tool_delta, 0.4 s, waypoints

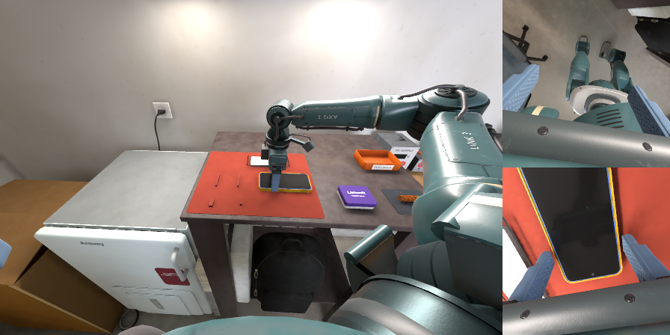R 73 377 438, -1 100 0, -5 0 -100, 85. L -236 122 31, 0 100 0, 86 0 51, 110. Base. Head -30 38. Camera 400, 0 61 79, 100 0 0

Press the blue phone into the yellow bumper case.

R500500486500500500500 B500500500 E505500
